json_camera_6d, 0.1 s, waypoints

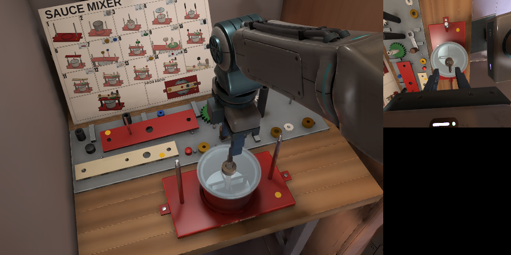R 76 23 663, 3 63 77, 27 74 -62, 38. Camera 1599, -4 -64 -77
{"arm": {"position": [0.076, 0.023, 0.663], "rotation": [0.962, -0.232, 0.147, 0.272, 0.739, -0.616], "gripper": 0.038}}

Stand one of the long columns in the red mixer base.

{"arm": {"position": [0.086, -0.014, 0.680], "rotation": [0.959, -0.237, 0.154, 0.281, 0.734, -0.618], "gripper": 0.038}}
